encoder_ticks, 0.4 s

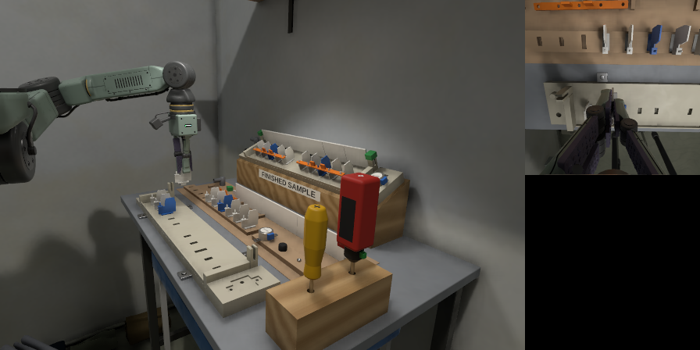R joints -77 102 75 117 73 98 141, 624 119 132, 1 1 -100, -7 -100 -1, 2. Torso joints 618. Base. Camera 276 -690 339, 59 76 -26, 79 -61 1
1175,3206,2897,3378,2881,3164,3652,2,618,0,0,2048

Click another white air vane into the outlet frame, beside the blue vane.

1159,3189,2916,3548,2883,3106,3515,0,618,0,0,2048
